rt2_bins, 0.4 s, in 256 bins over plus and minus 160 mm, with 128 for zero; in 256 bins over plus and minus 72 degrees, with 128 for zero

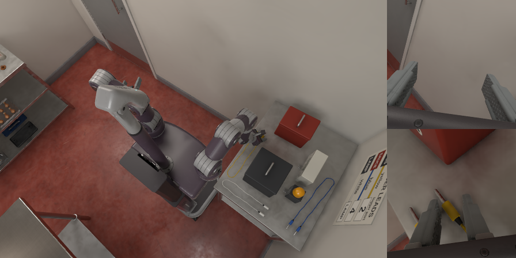R 490 -293 22, 62 -37 -69, -50 -86 0, 33. L 205 489 355, 82 50 -26, 56 -78 28, 94. Base. Camera -132 -384 1451, 26 32 -91, 61 -78 -10

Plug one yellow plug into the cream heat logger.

0 128 128 126 128 128 128 165 128 128 128 128 128 128 0 128 128 128
